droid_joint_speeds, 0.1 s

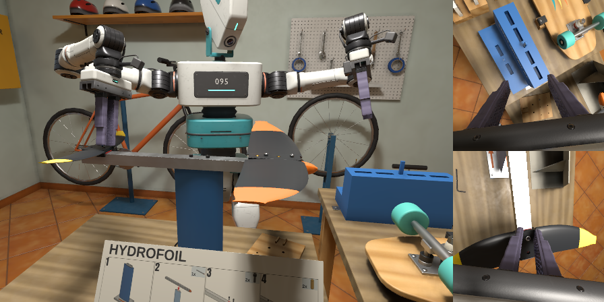R joints 118 63 -102 108 -87 89 -19, 486 -325 418, 28 -5 -96, 85 -45 27, 21. L joints 114 73 -83 108 -89 102 91, 456 393 480, 34 7 -94, 79 -56 25, 72. Torso joints 377. Base. Camera 1201 -92 588, -96 10 -27, 10 99 1

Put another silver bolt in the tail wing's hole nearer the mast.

[-0.10, -0.20, 0.06, -0.43, 0.30, 0.24, -1.93, 0.84, 0.00, 0.01, 0.00, 0.00, 0.00, 0.00, -0.01, 0.44, 0.000, 0.000, 0.000, 0.00]
